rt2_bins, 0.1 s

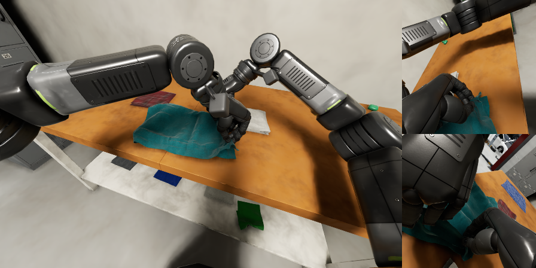R 576 -150 930, 0 -1 -100, 10 99 -1, 0, tips 16 41 125, 19 55 126, 4 50 126, -13 47 122, -27 49 110. L 452 -145 946, 0 0 -100, -12 99 0, 0, tips 16 -46 121, 21 -58 126, 5 -55 125, -13 -51 122, -27 -52 109. Head -10 30. Camera 206 -17 1212, 71 -15 -69, -16 -99 4

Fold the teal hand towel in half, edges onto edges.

0 127 128 128 128 128 128 255 128 128 128 128 128 128 128 128 128 128 128 128 128 128 128 127 128 128 128 128 128 255 128 128 128 128 128 128 128 128 128 128 128 128 128 128 128 128 128
